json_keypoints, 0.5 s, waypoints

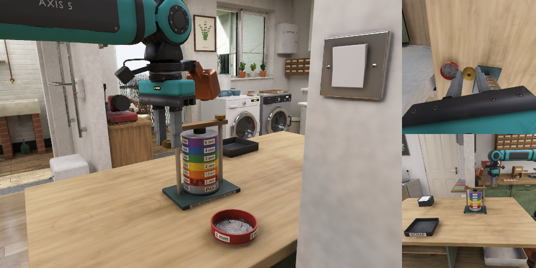R 700 -74 207, 0 1 -100, 1 100 1, 29. Base. Camera 324 -435 342, 78 58 -23, 59 -81 -2
{"arm": {"points": [700.2, -74.8, 326.6, 699.8, -98.5, 206.5, 700.2, -49.8, 206.8]}, "base": [0.0, 0.0, 0.000]}

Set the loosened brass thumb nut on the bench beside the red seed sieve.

{"arm": {"points": [679.7, -88.8, 181.6, 671.0, -104.2, 61.6, 688.6, -72.9, 61.7]}}
